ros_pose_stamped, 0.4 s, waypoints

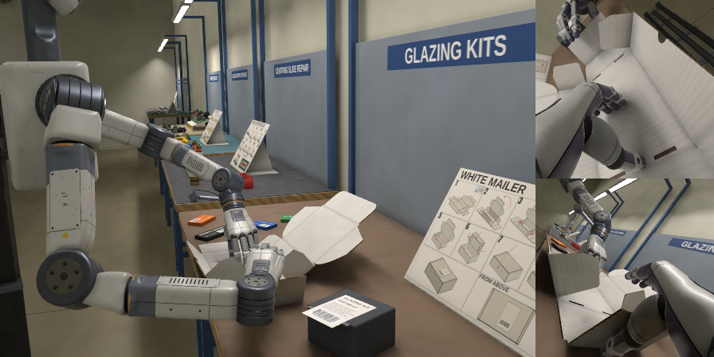R 395 -357 59, 45 62 -65, 37 53 76, 96, tips 14 -13 122, 21 105 124, 4 107 125, -13 107 121, -28 103 103. L 452 -115 16, 1 -2 -100, 19 98 -1, 81, tips 15 2 124, 21 -94 125, 4 -95 125, -12 -96 122, -28 -96 107. Base. Camera -102 -1285 480, 48 86 -18, 87 -49 -3
right_pose: {position: {x: 0.3954, y: -0.3566, z: 0.0591}, orientation: {x: 0.274, y: 0.865, z: 0.400, w: 0.132}}
right_gripper: {position: 0.0960}
right_thumb: {thumb_x: 0.0144, thumb_y: -0.0128, thumb_z: 0.1225}
right_index: {index_x: 0.0211, index_y: 0.1054, index_z: 0.1243}
right_middle: {middle_x: 0.0042, middle_y: 0.1066, middle_z: 0.1250}
right_ring: {ring_x: -0.0126, ring_y: 0.1066, ring_z: 0.1214}
right_little: {little_x: -0.0276, little_y: 0.1031, little_z: 0.1030}
left_pose: {position: {x: 0.4520, y: -0.1154, z: 0.0164}, orientation: {x: 0.097, y: 0.995, z: -0.007, w: 0.008}}
left_gripper: {position: 0.0815}
left_thumb: {thumb_x: 0.0149, thumb_y: 0.0017, thumb_z: 0.1242}
left_index: {index_x: 0.0211, index_y: -0.0943, index_z: 0.1253}
left_middle: {middle_x: 0.0039, middle_y: -0.0952, middle_z: 0.1251}
left_ring: {ring_x: -0.0123, ring_y: -0.0956, ring_z: 0.1217}
left_little: {little_x: -0.0275, little_y: -0.0958, little_z: 0.1067}
base: {forward: 0.0000, left: 0.0000, turn_left: 0.000}

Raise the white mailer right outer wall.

right_pose: {position: {x: 0.4002, y: -0.3508, z: 0.0764}, orientation: {x: 0.276, y: 0.864, z: 0.401, w: 0.129}}
right_thumb: {thumb_x: 0.0153, thumb_y: -0.0116, thumb_z: 0.1228}
right_index: {index_x: 0.0212, index_y: 0.1063, index_z: 0.1243}
right_middle: {middle_x: 0.0042, middle_y: 0.1067, middle_z: 0.1249}
right_ring: {ring_x: -0.0127, ring_y: 0.1065, ring_z: 0.1216}
right_little: {little_x: -0.0278, little_y: 0.1045, little_z: 0.1026}
left_pose: {position: {x: 0.4503, y: -0.1139, z: -0.0077}, orientation: {x: 0.098, y: 0.995, z: 0.001, w: -0.001}}
left_gripper: {position: 0.0664}
left_thumb: {thumb_x: 0.0158, thumb_y: -0.0133, thumb_z: 0.1253}
left_index: {index_x: 0.0211, index_y: -0.0941, index_z: 0.1252}
left_middle: {middle_x: 0.0025, middle_y: -0.1038, middle_z: 0.1270}
left_ring: {ring_x: -0.0123, ring_y: -0.0963, ring_z: 0.1217}
left_little: {little_x: -0.0282, little_y: -0.0958, little_z: 0.1064}
base: {forward: 0.0001, left: 0.0002, turn_left: 0.001}
